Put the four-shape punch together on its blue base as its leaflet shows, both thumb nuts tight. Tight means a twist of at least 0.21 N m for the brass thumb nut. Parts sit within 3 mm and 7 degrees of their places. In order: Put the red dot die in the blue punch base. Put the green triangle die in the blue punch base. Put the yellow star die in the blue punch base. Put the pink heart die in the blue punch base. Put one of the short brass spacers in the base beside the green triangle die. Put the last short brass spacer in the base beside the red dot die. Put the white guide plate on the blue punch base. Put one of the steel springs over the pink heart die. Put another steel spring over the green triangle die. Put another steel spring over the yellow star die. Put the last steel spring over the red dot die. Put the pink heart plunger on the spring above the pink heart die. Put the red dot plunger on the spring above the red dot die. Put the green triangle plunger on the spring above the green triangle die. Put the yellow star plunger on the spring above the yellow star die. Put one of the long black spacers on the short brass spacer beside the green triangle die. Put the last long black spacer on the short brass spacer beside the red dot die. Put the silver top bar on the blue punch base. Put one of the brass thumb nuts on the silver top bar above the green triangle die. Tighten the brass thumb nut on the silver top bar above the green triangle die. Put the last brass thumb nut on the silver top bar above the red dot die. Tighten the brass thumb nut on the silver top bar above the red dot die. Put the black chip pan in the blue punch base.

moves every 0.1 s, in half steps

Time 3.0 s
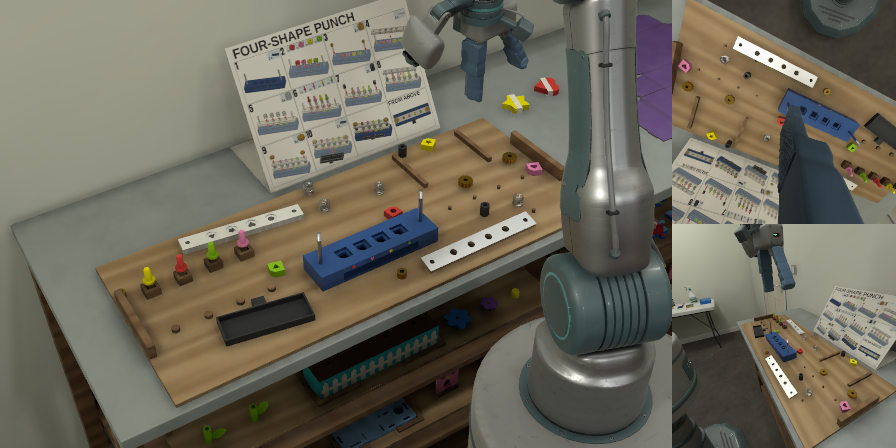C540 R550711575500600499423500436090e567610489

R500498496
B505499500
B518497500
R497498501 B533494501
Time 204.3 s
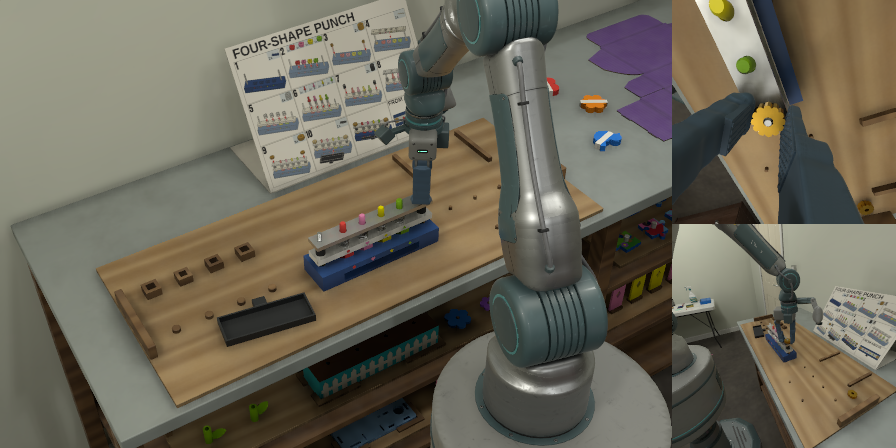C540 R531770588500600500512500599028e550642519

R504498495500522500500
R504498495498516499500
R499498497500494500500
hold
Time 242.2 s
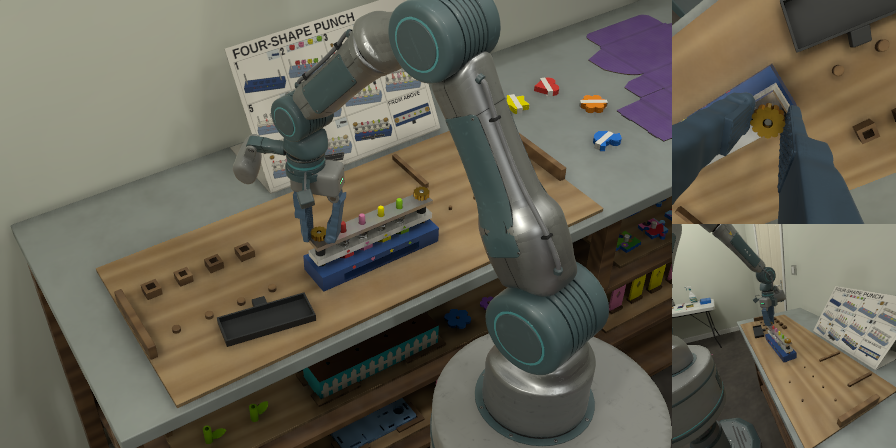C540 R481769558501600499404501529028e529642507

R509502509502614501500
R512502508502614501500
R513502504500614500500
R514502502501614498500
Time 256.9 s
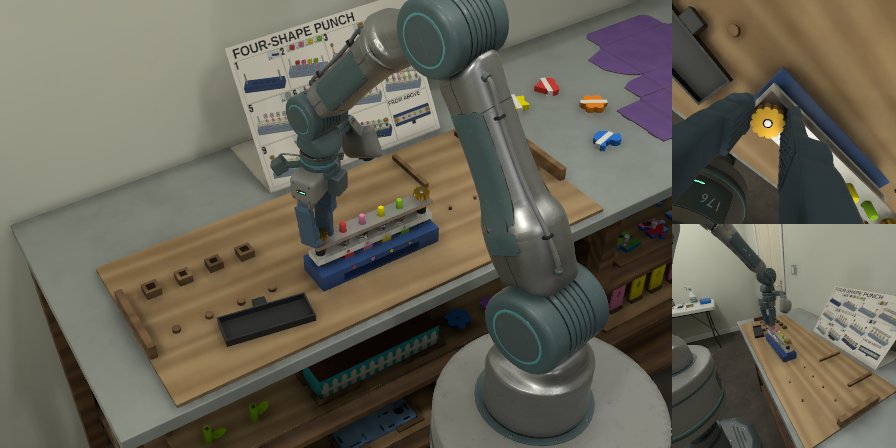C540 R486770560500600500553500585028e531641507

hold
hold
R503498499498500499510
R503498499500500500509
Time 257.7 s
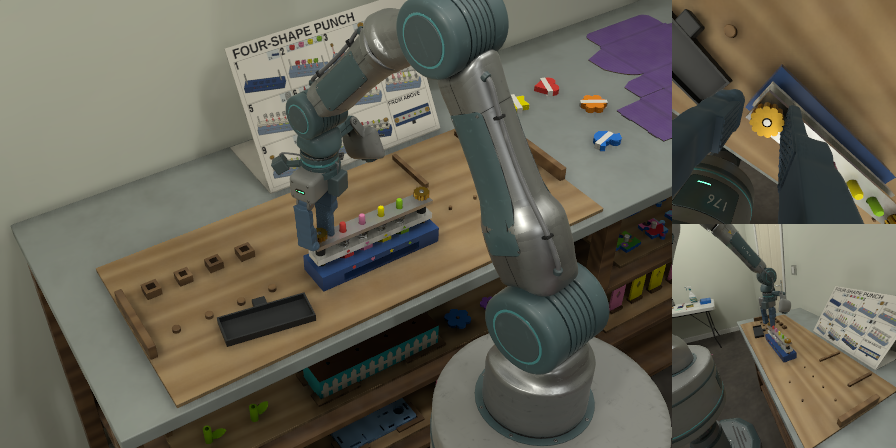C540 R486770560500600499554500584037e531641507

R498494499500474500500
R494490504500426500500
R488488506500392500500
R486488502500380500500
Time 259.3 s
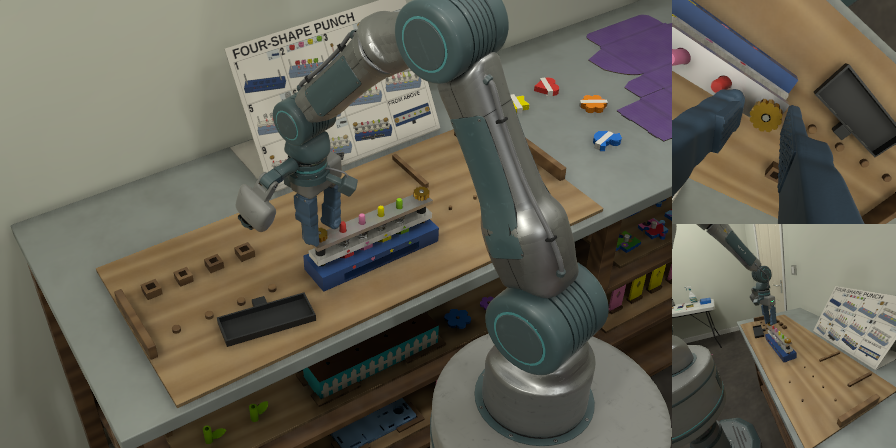C540 R482768554500600500443500418037e531640503

R518498495500378500500
R519498498498380499500
R520498501499380497500
R518498504500378500500
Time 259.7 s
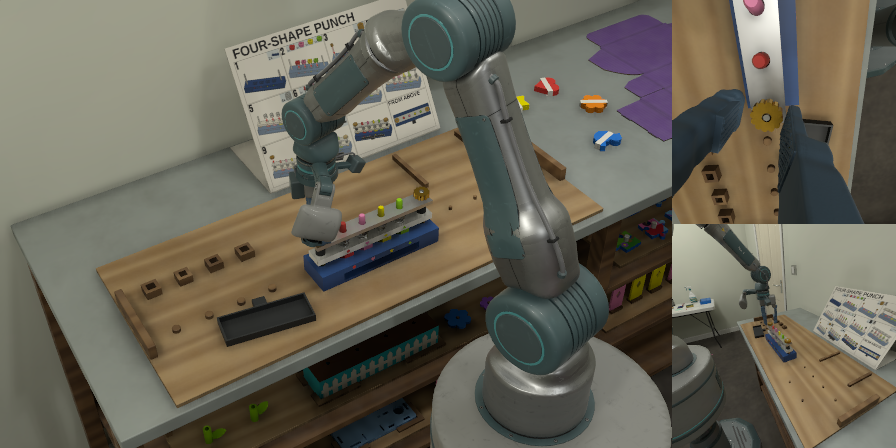C540 R485768553500600499517499401037e533639503

R516498508500378500500
R515498511500380500500
R511500514501380498500
R507502514501378498500
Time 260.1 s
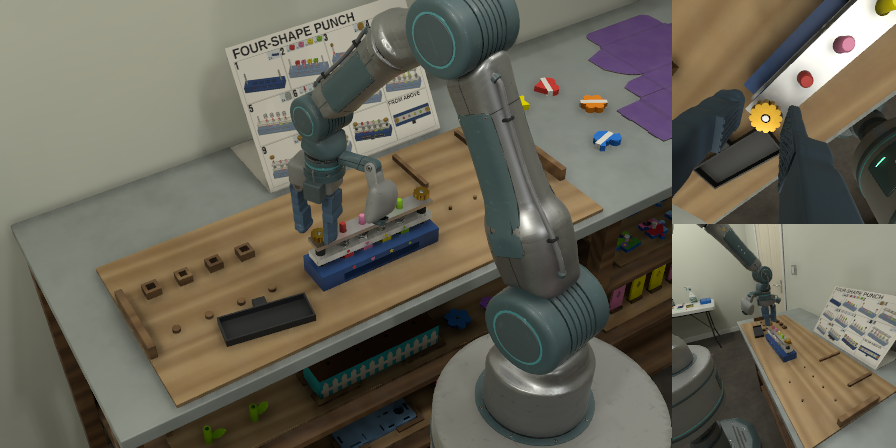C540 R488768556500600499592499461037e534639504

R502506514500378500500
R498508514500378500500
R497506512502406501463
R498500504502452501500
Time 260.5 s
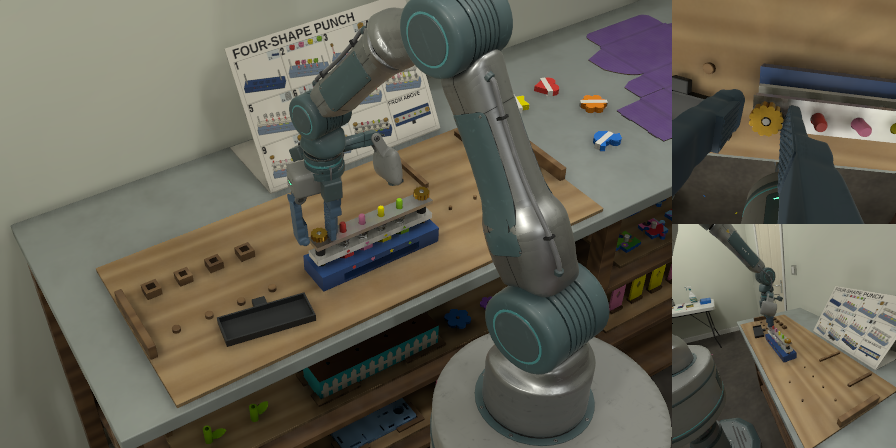C540 R488770559501600499591500541037e532640506

R501498498
hold
hold
hold
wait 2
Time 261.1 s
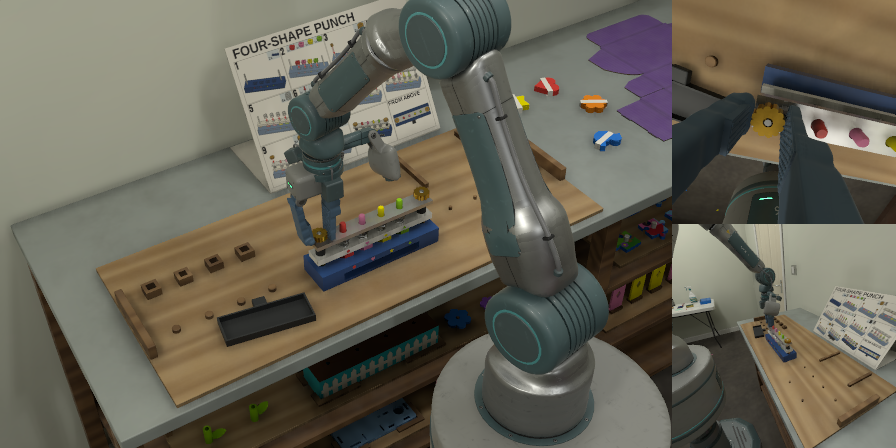C540 R487770559501600499589500546028e532640506

R505498494500550500500
R506498487500600500500
R503498484500622500500
R499498484500622500500
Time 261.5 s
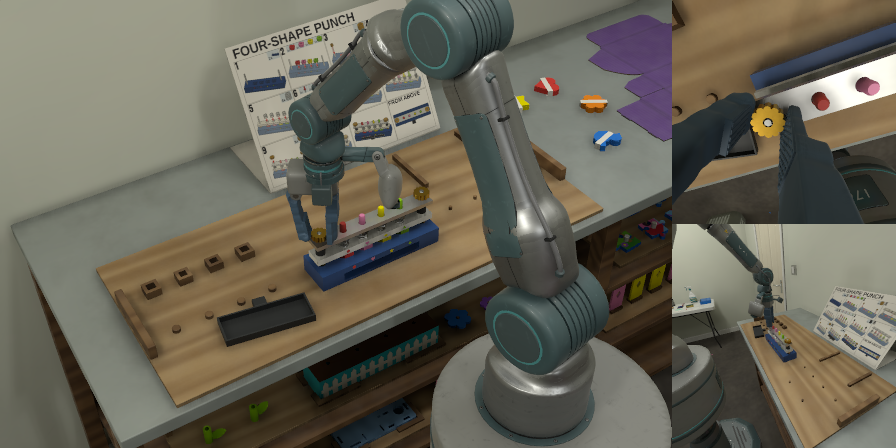C540 R488770557501600500598499480028e532640505

R496498485499620502500
R493498486499620502500
R490498489499622502500
R489498490499622502500
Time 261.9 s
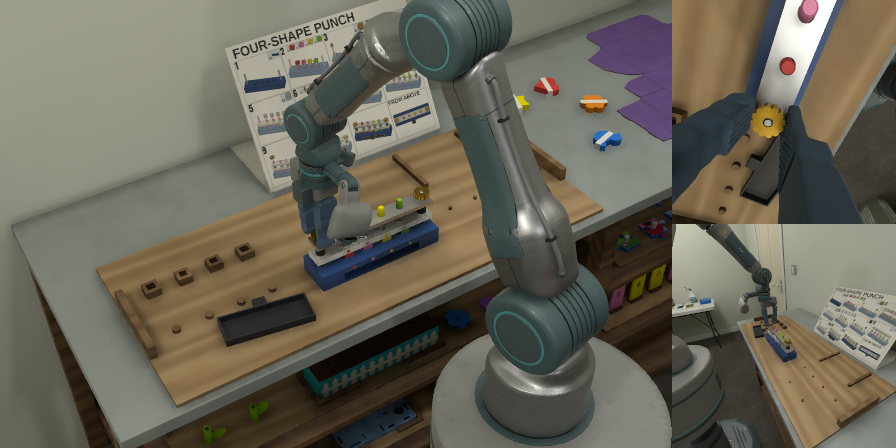C540 R486770554502600500546499411028e532640504

R487498494501622503500
R487498496501620503500
R487498500501620503500
R488498503501622503500
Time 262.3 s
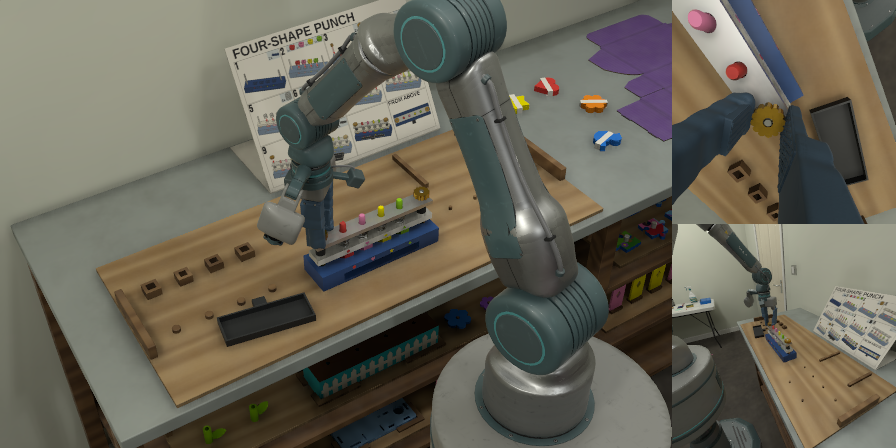C540 R483770554501600499472500404028e530640504

R490498506501622503500
R491498509502620501500
R495498511502620501500
R497498512502622501500
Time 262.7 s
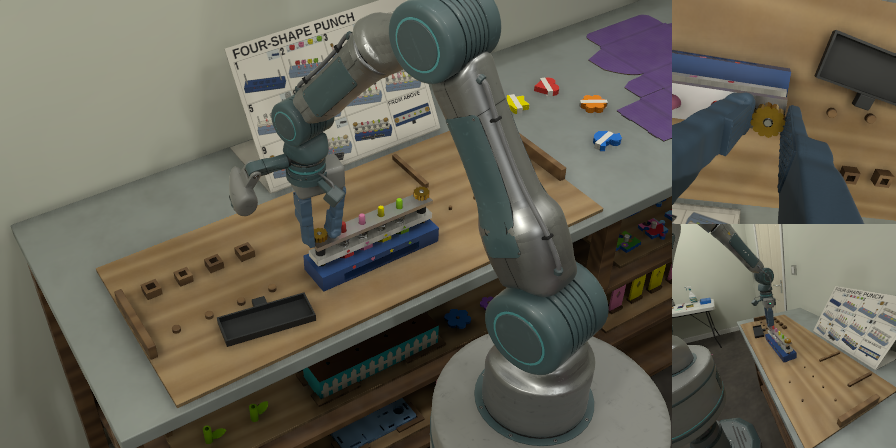C540 R481770556501600499404500472028e529641506

R500498513502622501500
R505498513502622501500
R507498512503620499500
R510498511503620499500
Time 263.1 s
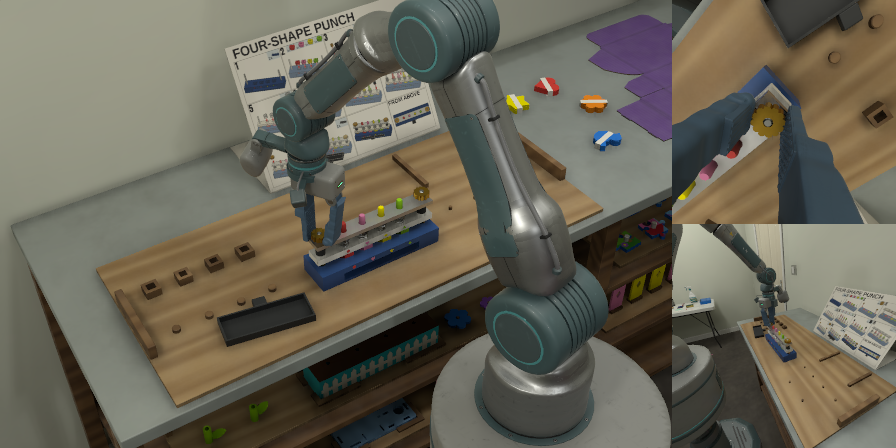C540 R481770559500600499412501547028e529642507

R513498510501620498500
R514498507501622498500
R516498503501622498500
R517498501501620498500
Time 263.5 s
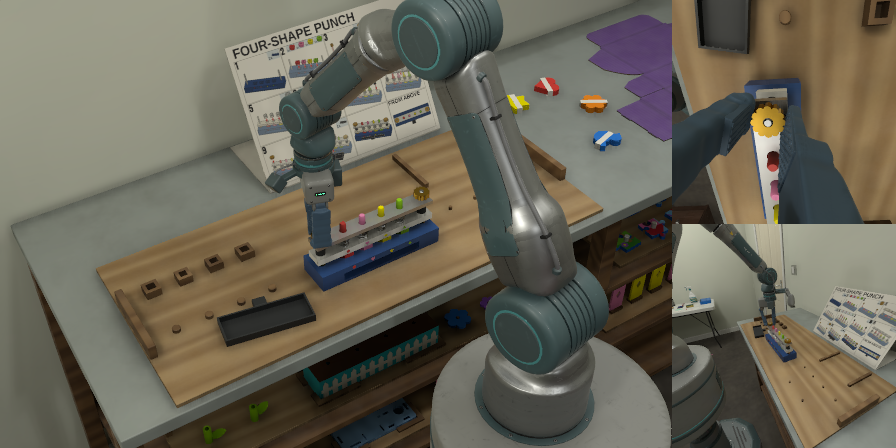C540 R484770561500600499492501600028e530642508

R517498497501620498500
R516498494500612500500
R512498494500572500500
hold
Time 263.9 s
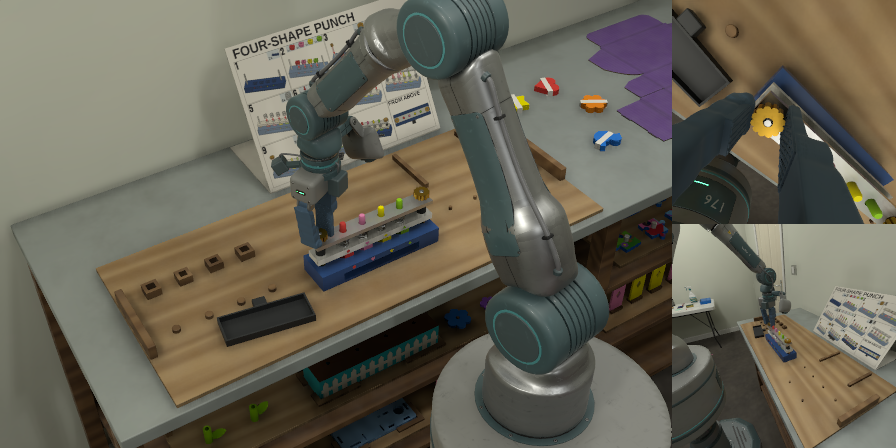C540 R486770560500600500554500584028e531641507

R504498497499504497500
hold
hold
R503498499500498500510
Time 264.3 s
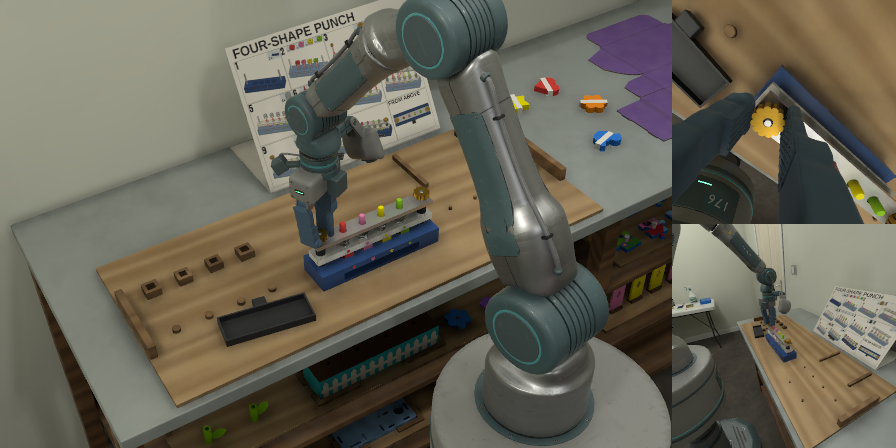C540 R486770560501600500555500584028e531641507

R503498499500498500509
hold
hold
R500496500500492500500
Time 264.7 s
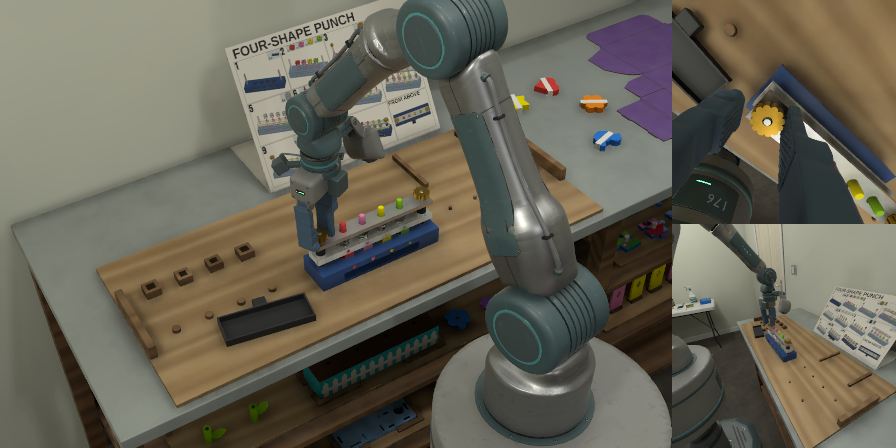C540 R486770560501600499554500584037e531641507

R496492503500452500500
R490488506500410500500
R487488505500388500500
R485490499500384500500
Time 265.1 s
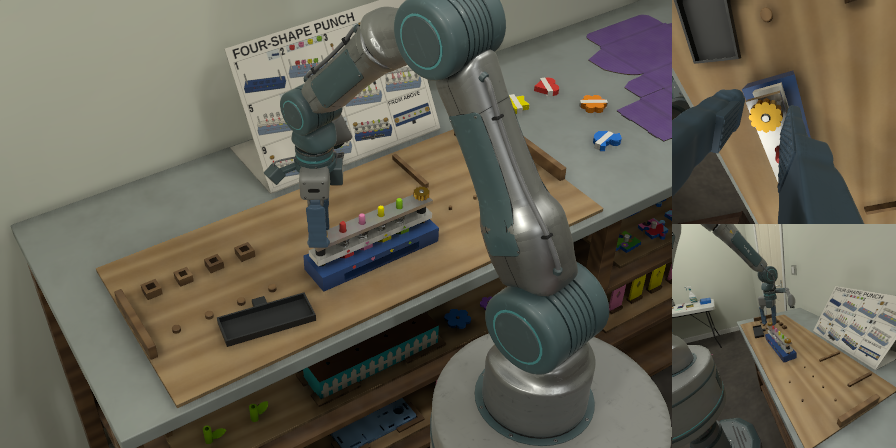C540 R484769561501600499503501600037e530641508

R486492493500382500500
R486494491499382502500
R488498488499382502500
R491498487500384500500
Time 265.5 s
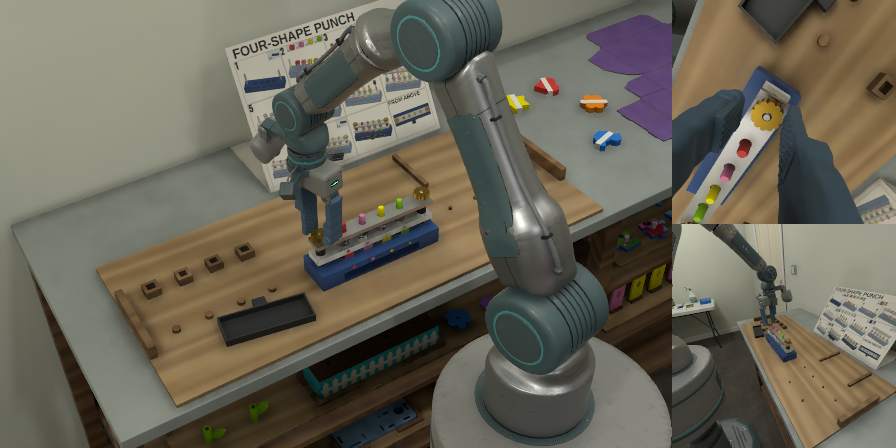C540 R481768560501600499426501568037e529642507

R494498484500384500500
R497496483499382502500
R500498482499382502500
R504498482500384500500
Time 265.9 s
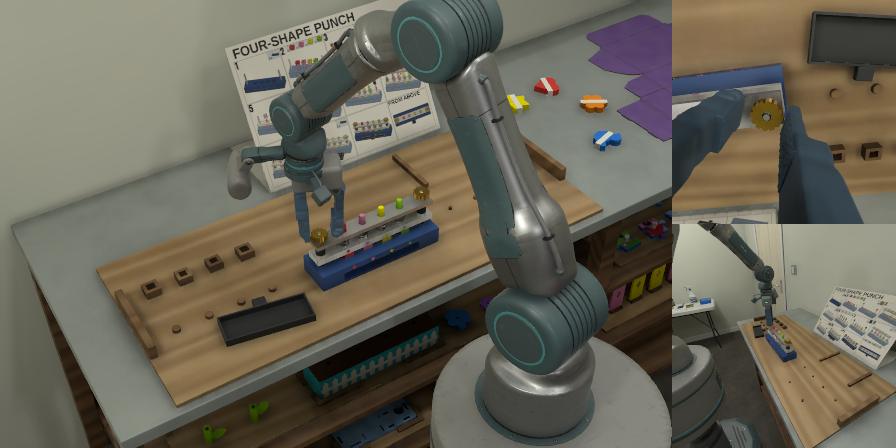C540 R480768557501600500401501488037e529641505

R509498482500384500500
R511498485498384499500
R514498489498382499500
R516498490500382500500
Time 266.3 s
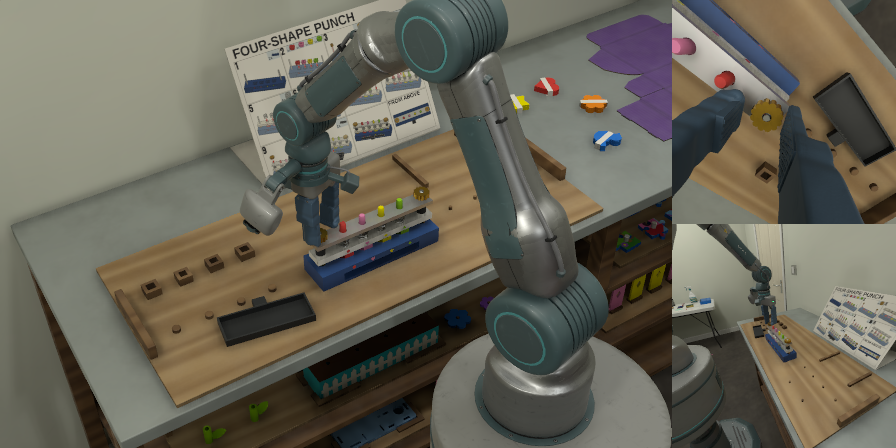C540 R482768554501600500444500417037e530640503

R517496493500384500500
R517496497500384500500
R518502500498382499500
R518506504498382499500
